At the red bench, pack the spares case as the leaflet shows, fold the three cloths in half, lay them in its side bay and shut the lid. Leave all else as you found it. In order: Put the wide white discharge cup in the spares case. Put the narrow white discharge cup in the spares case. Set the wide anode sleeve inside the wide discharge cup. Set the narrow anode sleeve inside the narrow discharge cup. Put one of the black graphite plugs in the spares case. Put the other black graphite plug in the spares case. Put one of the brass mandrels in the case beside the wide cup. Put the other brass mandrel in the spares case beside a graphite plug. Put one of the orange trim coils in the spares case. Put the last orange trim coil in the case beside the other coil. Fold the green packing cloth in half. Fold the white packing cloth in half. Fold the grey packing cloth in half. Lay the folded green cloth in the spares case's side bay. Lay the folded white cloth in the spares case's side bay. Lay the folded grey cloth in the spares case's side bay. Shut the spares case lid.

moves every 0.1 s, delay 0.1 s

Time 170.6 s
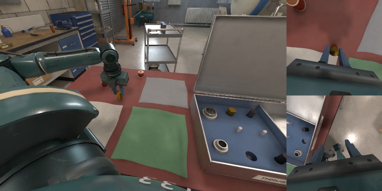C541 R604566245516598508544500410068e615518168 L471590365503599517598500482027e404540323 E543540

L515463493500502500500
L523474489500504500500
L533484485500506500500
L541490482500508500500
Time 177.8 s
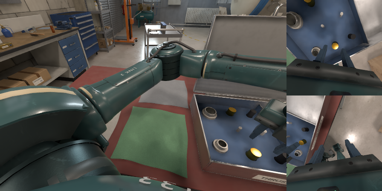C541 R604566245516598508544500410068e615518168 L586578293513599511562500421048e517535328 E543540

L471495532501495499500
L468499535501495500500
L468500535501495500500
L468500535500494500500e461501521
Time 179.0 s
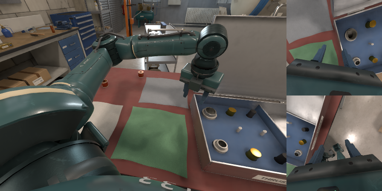C541 R604566245515598508544500410068e615518168 L545574337514598517579499438051e467537350 E543540

L471501538501495500500
L472502539501494500500
L473502539501494500500
L474501540501494500500e473498496
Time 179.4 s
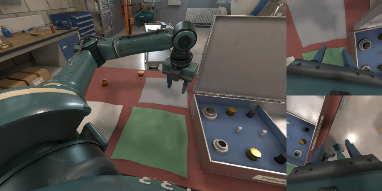C541 R604566245516598508544500410068e615518168 L534575353513597519584500445051e453538349 E543540

L474502540501494500500
L475502540501493500500
L476503541501493500500
L476503541501494500500
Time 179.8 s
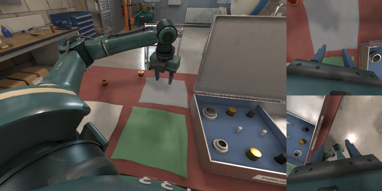C541 R604566245515598508544500410068e615518168 L523576371511597521588500453051e444539348 E543540

L476503542501494500500
L477502541501494499500
L477502541502493499500
L476503541502493500500
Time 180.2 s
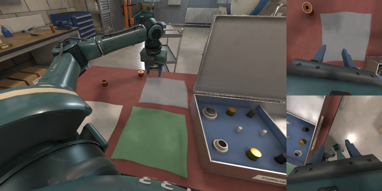C541 R604566245516598508544500410068e615518168 L513577388510597523592500461051e440540347 E543540

L476503541501494500500
L477503541501494500500e502497500
L477504541501494500500
L481507542501494500500
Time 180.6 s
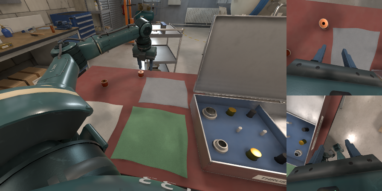C541 R604566245516598508544500410068e615518168 L503578406508596525595500470051e441539347 E543540

L486512539501495500500
L491513530501496500500
L495510520
L498505510
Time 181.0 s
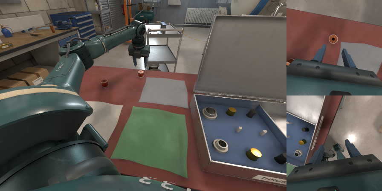C541 R604566245516598508544500410068e615518168 L497583420506596526597500477051e448541349 E543540

hold
hold
hold
L501507502500500500497
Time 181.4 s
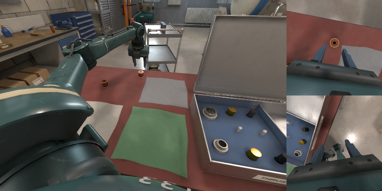C541 R604566245516598508544500410068e615518168 L496583422506596526597500477051e448541349 E543540

L502515504
L502521506
L502524507
L502527507
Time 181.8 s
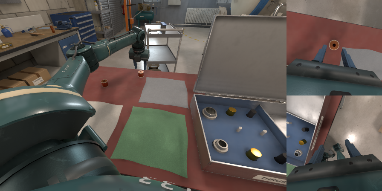C541 R604566245516598508544500410068e615518168 L497591424506596526597500477048e451544349 E543540

L502526507
L502520506
L501513504
L501506501
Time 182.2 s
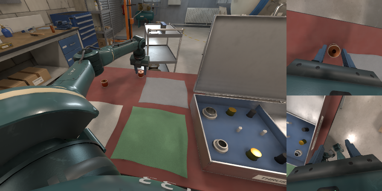C541 R604566245516598508544500410068e615518168 L498600427506596526597500477048e454547349 E543540

L500502500
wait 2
L500500500500500500496
hold
L500500500500500500496
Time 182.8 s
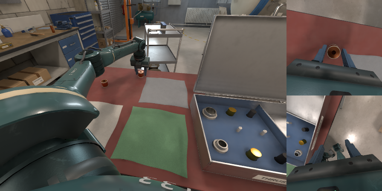C541 R604566245516598508544500410068e615518168 L498601427506596526597500477044e454547349 E543540

L500500500500500500496
hold
L500500500500500500496
hold
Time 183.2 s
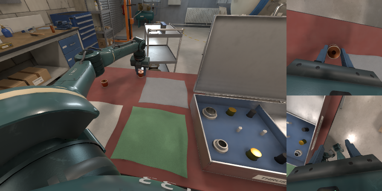C541 R604566245516598508544500410068e615518168 L498601427506596526597500477037e454547349 E543540

L500500500500500500496
hold
L500500500500500500496
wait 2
L500488498
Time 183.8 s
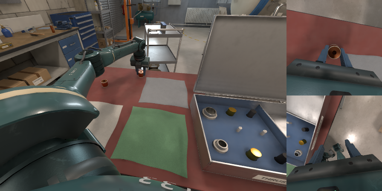C541 R604566245516598508544500410068e615518168 L498601427506596526597500477036e454547349 E543540

L500475495e493486500
L501464489
L503463483
L508471474500503500500
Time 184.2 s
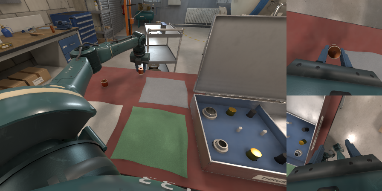C541 R604566245515598508544500410068e615518168 L498590423506596526597500477036e450542349 E543540

L514481465500505500500
L518489458500506500500
L520492455499506500500
L520494454499507500500
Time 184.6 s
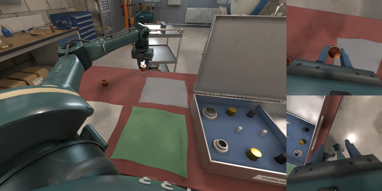C541 R604566245515598508544500410068e615518168 L504583408508596527595500470036e442541347 E543540

L520495454499507500500
L520495454499507500500
L521494455499506500500e498497499
L521493454500506500500e500496500
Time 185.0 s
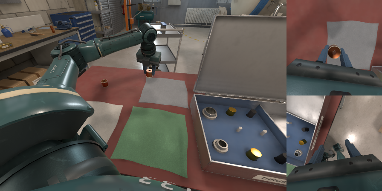C541 R604566245515598508544500410068e615518168 L512580389510596525592501461036e440541347 E543540

L521493454500507500500e503497501
L520494454499507500500e507496502
L521494455499507500500
L521494457500506500500
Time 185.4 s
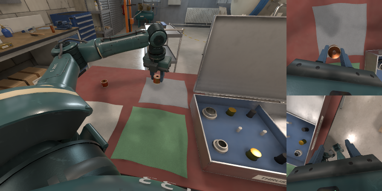C541 R604566245516598508544500410068e615518168 L521578370512596524588500452036e443539347 E543540

L523495457500506500500
L526495460500507499500
L529496462499507500500
L532496465499508500500
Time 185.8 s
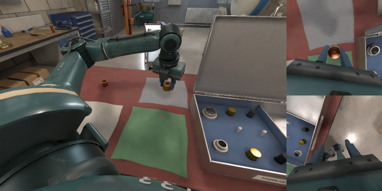C541 R604566245516598508544500410068e615518168 L530576354515596523584501445036e449539349 E543540

L534497468500509500500e535495503
L536498471500509500500e537494501
L539498473500509500500e540495499
L542498475500509499500e543496496
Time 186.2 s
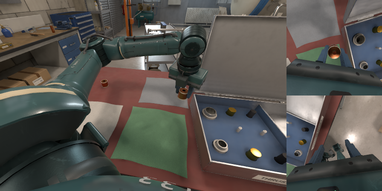C541 R604566245516598508544500410068e615518168 L546575339517596520575501434036e470536350 E543540

L544499476500509499500
L545499476500509500500
L544500477500509500500
L544499477500509499500
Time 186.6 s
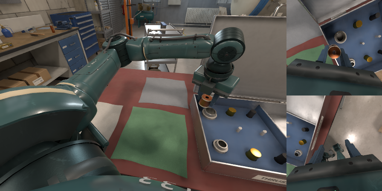C541 R604566245516598508544500410068e615518168 L565575329520596518566501425036e489536345 E543540

L543500477500509499500
L544500478500509500500
L545502479500509500500e540497477
L546503482e539497474
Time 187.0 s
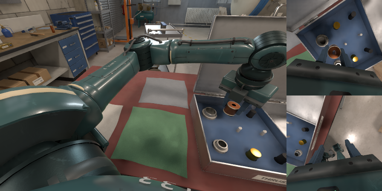C541 R604566245516598508544500410068e615518168 L581575320522596515557500418036e501536340 E543540

L546505485e538499471
L546507487e536502468
L545508488e534502465
L535506491
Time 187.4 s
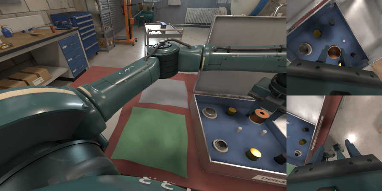C541 R604566245516598508544500410068e615518168 L600577313522597514553500415036e518535327 E543540

L523503494
L511501498
hold
hold
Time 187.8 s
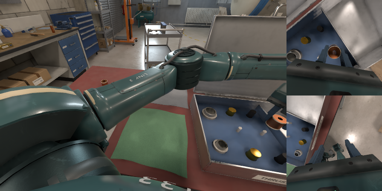C541 R604566245516598508544500410068e615518168 L611579310522596514553500415036e526536317 E543540

hold
L499506500
L499512500
L499513500
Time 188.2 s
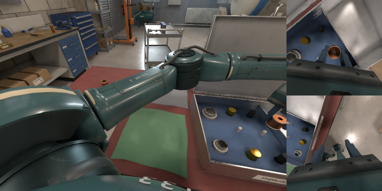C541 R604566245516598508544500410068e615518168 L611580311523596514553500415036e526536317 E543540

L499510500
L499508500
L500506500
L500503500
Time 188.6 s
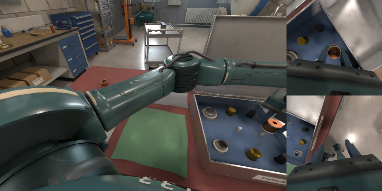C541 R604566245515598508544500410068e615518168 L611586311523596514553500415036e526540318 E543540

hold
hold
hold
L500501500
L501503500
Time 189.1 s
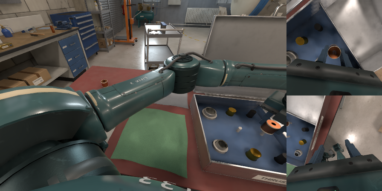C541 R604566245515598508544500410068e615518168 L611586311523596514553500415036e526540318 E543540

L500504500
L500504499
L500505500
L500506500
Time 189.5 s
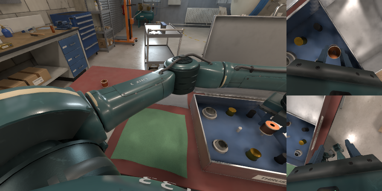C541 R604566245516598508544500410068e615518168 L611588311523596514553500415036e526541318 E543540

L500506500
L500506500
L500506500
L500506499
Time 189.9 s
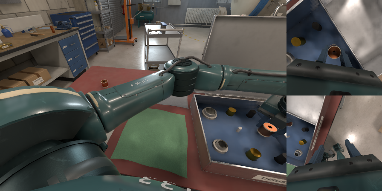C541 R604566245516598508544500410068e615518168 L611591311522596514553500415036e526543318 E543540

L500505500
L500504500
L500503500
hold
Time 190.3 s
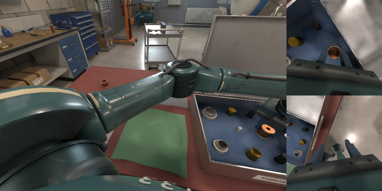C541 R604566245516598508544500410068e615518168 L611594311522596514553500415036e526544318 E543540

hold
hold
L500499500500501500510
L500499500500501500508
hold
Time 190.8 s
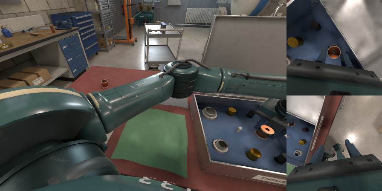C541 R604566245516598508544500410068e615518168 L611593311523596514552500415044e526544318 E543540

hold
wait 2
L500489500
L499476500e500484500
L498465501
